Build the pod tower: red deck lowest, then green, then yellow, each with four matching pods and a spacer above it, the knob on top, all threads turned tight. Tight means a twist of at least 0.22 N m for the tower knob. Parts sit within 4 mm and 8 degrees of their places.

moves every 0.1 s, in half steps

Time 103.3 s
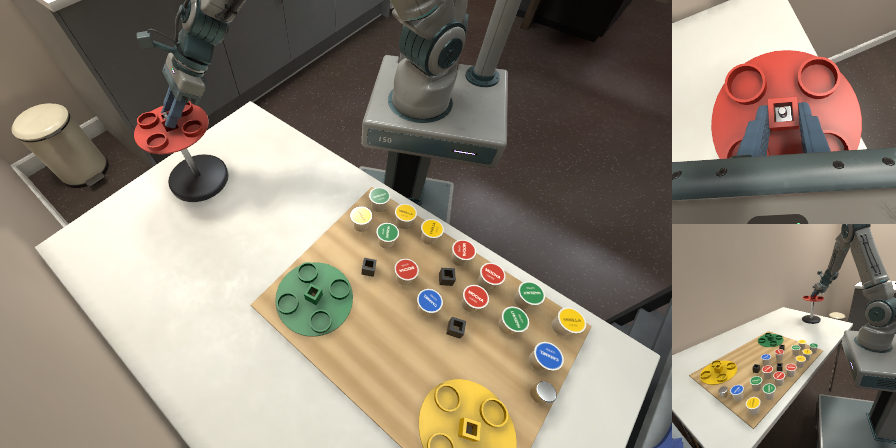C557 R402637411444577469451500587027e503536420

R500582500
R500594500
R500596500
R500594500
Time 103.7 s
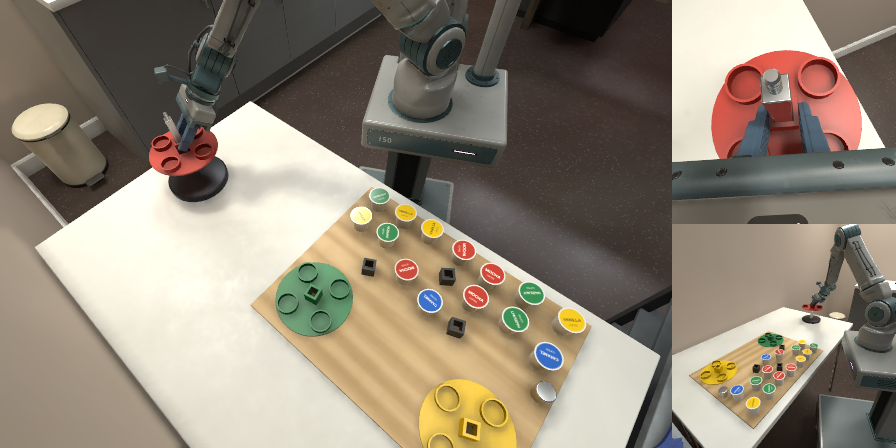C557 R402656411444577469451500587027e493544417

R499592498
R499588498
R499580498
R500558500
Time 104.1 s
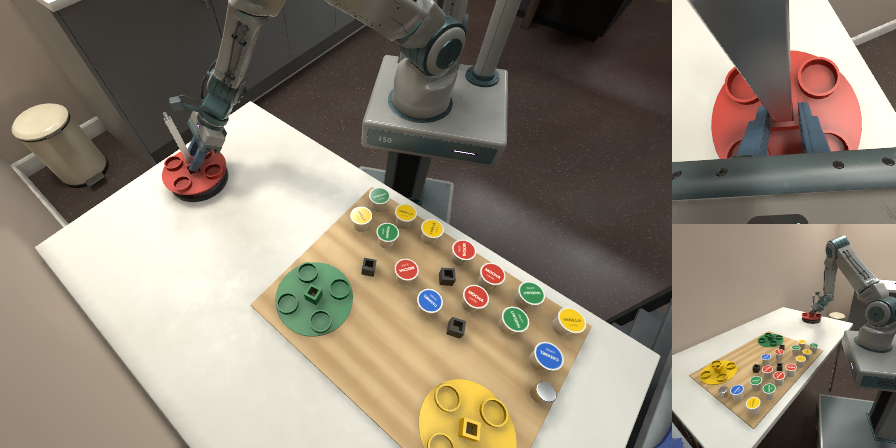C557 R402673411443576469452499587027e484556412

R500536500
R500514500
hold
hold
R500502500500500500516
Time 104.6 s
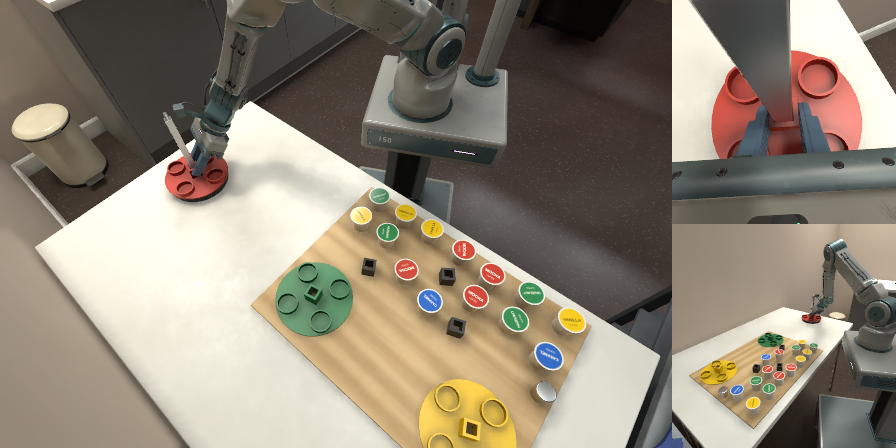C557 R402676411443576469451499587027e481559410

hold
hold
hold
R505490504
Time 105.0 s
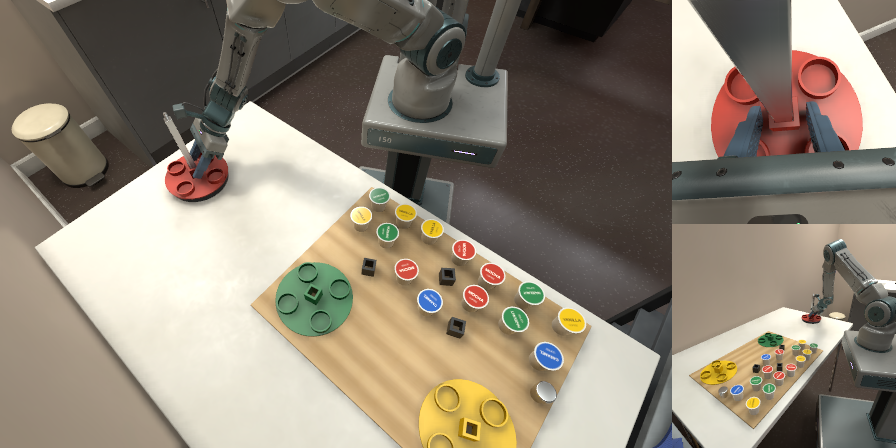C557 R402676411443576469451499587043e481559410

R517478510
R536460521
R557444532
R577448519500498500503e556440511
